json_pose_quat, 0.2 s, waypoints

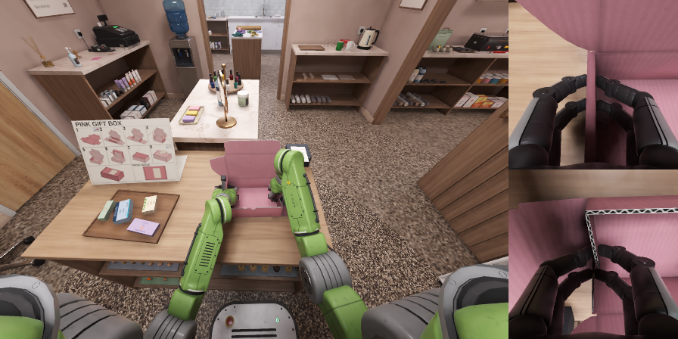R 528 -116 47, 18 0 -98, -1 100 0, 0, tips 18 -2 144, 18 12 145, -18 6 143, -18 -7 143. L 568 110 38, 77 2 -63, -1 -100 -5, 5, tips 18 9 145, 18 -12 146, -18 -11 144, -18 11 141. Base. Camera 109 -1 659, 69 -1 -73, -2 -100 0
{"right": {"position": [0.528, -0.116, 0.047], "rotation": [0.092, -0.003, 0.996, 0.000], "gripper": 0.000, "thumb": [0.018, -0.002, 0.144], "index": [0.018, 0.012, 0.145], "middle": [-0.018, 0.006, 0.143], "ring": [-0.018, -0.007, 0.143]}, "left": {"position": [0.568, 0.110, 0.038], "rotation": [0.020, -0.903, 0.015, -0.428], "gripper": 0.005, "thumb": [0.018, 0.009, 0.145], "index": [0.018, -0.012, 0.146], "middle": [-0.018, -0.011, 0.144], "ring": [-0.018, 0.011, 0.141]}, "base": [0.000, 0.000, 0.000]}

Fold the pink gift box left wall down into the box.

{"right": {"position": [0.529, -0.116, 0.042], "rotation": [0.089, -0.002, 0.996, 0.000], "thumb": [0.018, 0.007, 0.139], "index": [0.018, 0.003, 0.142], "middle": [-0.018, -0.006, 0.137], "ring": [-0.018, 0.006, 0.137]}, "left": {"position": [0.566, 0.109, 0.016], "rotation": [0.021, -0.898, 0.015, -0.440], "gripper": 0.000, "thumb": [0.018, 0.003, 0.143], "index": [0.018, 0.002, 0.140], "middle": [-0.018, -0.004, 0.141], "ring": [-0.018, 0.012, 0.143]}}
